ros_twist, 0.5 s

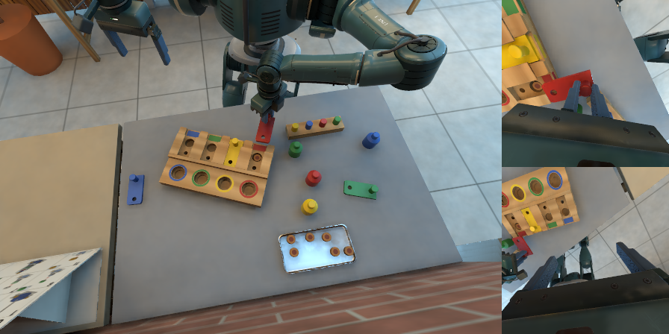R 364 -204 315, 0 0 -100, 0 -100 0, 110. L 310 110 92, -1 0 -100, -89 45 1, 21. Base. Camera 750 197 728, -37 -13 -92, -28 96 -3

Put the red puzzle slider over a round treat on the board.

right_twist: {linear: {x: 0.000, y: 0.000, z: 0.000}, angular: {x: 0.00, y: 0.00, z: 0.00}}
right_gripper: {position: 0.110}
left_twist: {linear: {x: -0.006, y: -0.010, z: -0.022}, angular: {x: 0.00, y: 0.00, z: -0.02}}
left_gripper: {position: 0.013}
cmd_vel: {linear: {x: 0.000, y: 0.000}, angular: {z: 0.000}}
